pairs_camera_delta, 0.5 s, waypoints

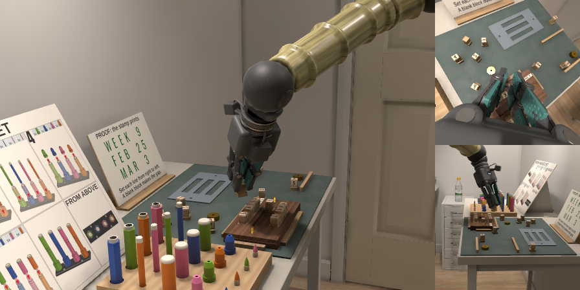R 46 62 1070, -17 70 70, 94 -10 33, 14. Camera 1236, -3 -96 -27

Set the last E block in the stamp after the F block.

position x=+49 y=+5 z=+6 rotation rx=+0.6 ry=+37.9 rz=+9.7 grip=-2
